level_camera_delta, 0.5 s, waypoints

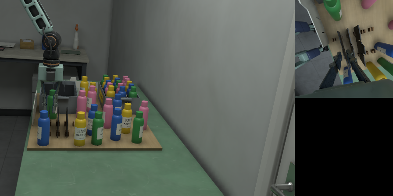R -354 495 1413, 0 100 0, 97 0 23, 20. Base. Camera 609, 3 28 96, 99 -11 0

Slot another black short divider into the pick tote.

R500502500500500498480 B500500500
